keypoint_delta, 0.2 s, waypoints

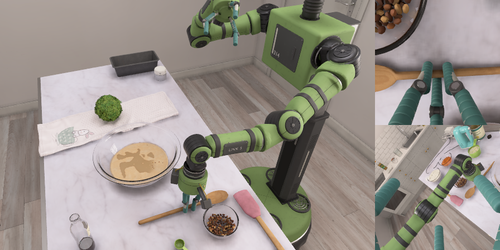R 113 340 828, -9 32 -94, -99 11 13, 102. L 5 778 528, -10 99 -12, -63 -16 -76, 17. Camera 794, 0 64 76, 100 0 0

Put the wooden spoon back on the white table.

R500500500 L500500500483496479517504521
